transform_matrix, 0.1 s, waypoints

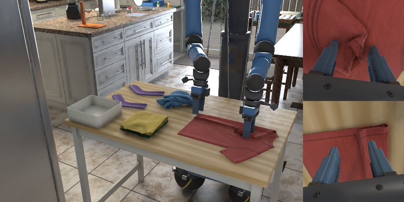R 527 2 842, 12 -1 -99, -99 7 -12, 50. L 574 251 806, 12 -1 -99, 99 -6 12, 53. Base. Camera 1814 457 1505, -80 -44 -41, -47 88 -3
right matrix: -0.067 -0.991 0.118 0.527 -0.998 0.067 -0.007 0.002 -0.001 -0.118 -0.993 0.842; gripper: 0.050
left matrix: 0.064 0.991 0.116 0.574 0.998 -0.064 -0.007 0.251 0.001 0.116 -0.993 0.806; gripper: 0.053
base: 0.000 0.000 0.000

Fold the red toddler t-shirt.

right matrix: -0.067 -0.991 0.118 0.527 -0.998 0.067 -0.007 0.001 -0.001 -0.118 -0.993 0.842
left matrix: 0.065 0.991 0.119 0.589 0.998 -0.064 -0.006 0.250 0.001 0.119 -0.993 0.804; gripper: 0.056
